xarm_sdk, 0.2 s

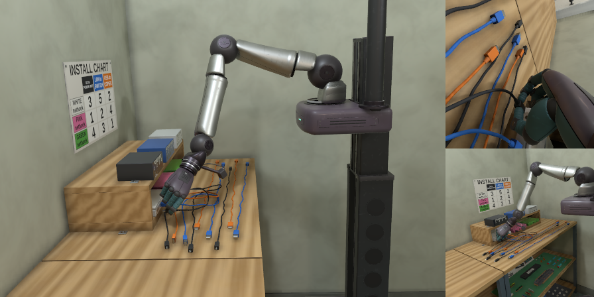R 580 261 34, 56 1 -83, -1 100 1, 2, tips 18 34 106, 19 57 108, 7 46 63, -10 43 56, -22 42 51. Base. Camera 341 1432 496, 5 -97 -22, -100 -4 -5
arm.set_servo_cartesian([579.8, 261.3, 33.9, 179.4, 33.8, -179.6])
arm.set_gripper_position(18)
arm.move_thumb(17.7, 34.2, 106.1)
arm.move_index(19.2, 56.9, 107.9)
arm.move_middle(6.8, 45.5, 62.9)
arm.move_ring(-10.2, 43.1, 55.9)
arm.move_little(-22.0, 41.9, 50.8)
base.move(0.0, 0.0, 0.0)

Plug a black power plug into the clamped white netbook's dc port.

arm.set_servo_cartesian([579.5, 260.8, 34.6, 179.4, 33.8, -179.6])
arm.set_gripper_position(0)
arm.move_thumb(18.8, 39.2, 104.1)
arm.move_index(20.1, 50.9, 104.0)
arm.move_middle(6.8, 45.5, 63.0)
arm.move_ring(-10.7, 43.5, 55.2)
arm.move_little(-21.3, 41.2, 51.1)
